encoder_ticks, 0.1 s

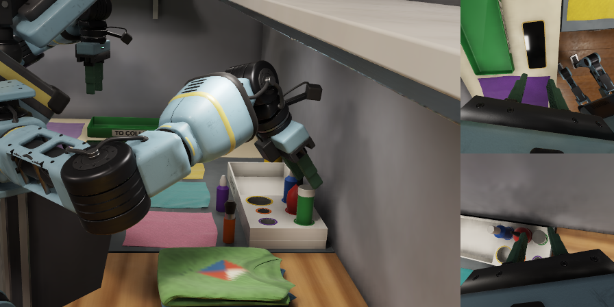R joints 133 87 -74 108 79 -77 28, 542 -524 906, 59 -9 -80, -14 -99 0, 41. L joints 138 46 -66 113 109 -115 27, 453 222 940, 0 0 -100, -71 -71 0, 40. Torso joints 219. Base. Camera -165 -1295 1239, 55 79 -28, 83 -56 5
3556,3044,1209,3273,2949,1168,2367,41,3616,2576,1293,3330,3291,739,2356,40,219,0,0,2048

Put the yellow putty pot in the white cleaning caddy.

3577,2999,1234,3251,2950,1111,2388,74,3608,2578,1289,3334,3285,745,2354,40,224,0,0,2048
